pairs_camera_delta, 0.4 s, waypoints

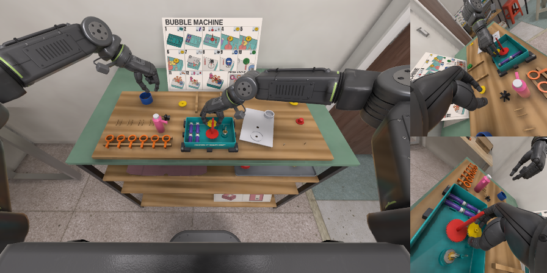R 26 -53 600, 0 58 81, -97 -21 15, 28, tips 13 18 104, 20 59 105, 5 59 105, -9 36 47, -18 35 43. L -188 -166 562, 0 58 82, -98 18 -12, 7, tips 12 -25 105, 13 -53 105, 5 -37 62, -8 -34 56, -18 -33 50. Base. Head 0 54. Camera 523, 0 -58 -82

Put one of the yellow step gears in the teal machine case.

R: position x=-1 y=+4 z=+6 grip=-14 thumb thumb_x=+0 thumb_y=+12 thumb_z=-3 index index_x=-1 index_y=-8 index_z=-2 middle middle_x=+0 middle_y=-6 middle_z=-2 ring ring_x=+0 ring_y=+0 ring_z=+0 little little_x=+1 little_y=-1 little_z=+1 | L: position x=+0 y=+0 z=+0 grip=-1 thumb thumb_x=+0 thumb_y=+0 thumb_z=+0 index index_x=+0 index_y=+0 index_z=+0 middle middle_x=+0 middle_y=+0 middle_z=+0 ring ring_x=+0 ring_y=+0 ring_z=-1 little little_x=+1 little_y=+0 little_z=+0 | base forward=+0 left=+0 turn_left=+0.1
